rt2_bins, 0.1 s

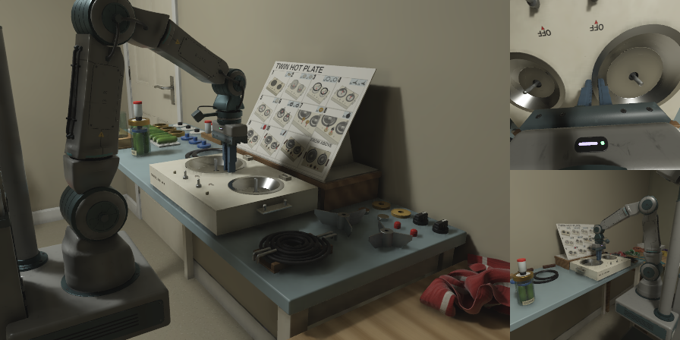R 429 90 79, -1 -1 -100, -3 100 -1, 11. Base. Camera -83 -899 412, 49 82 -29, 86 -51 0

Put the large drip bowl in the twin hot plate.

0 128 128 128 127 128 128 203 128 128 128
